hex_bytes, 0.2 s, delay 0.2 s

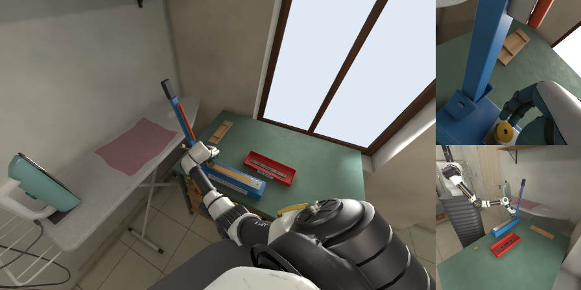R -52 696 541, 0 100 0, 32 0 95, 29, tips 14 24 125, 24 68 125, 6 68 125, -10 43 56, -22 42 51. Base. Head -33 46. Camera 793, 0 72 69, 100 0 0

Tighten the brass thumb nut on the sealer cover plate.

7FA7FF7FC8047FF37AAC980080080080080080080080E8018017F68138057FE824800800800800800
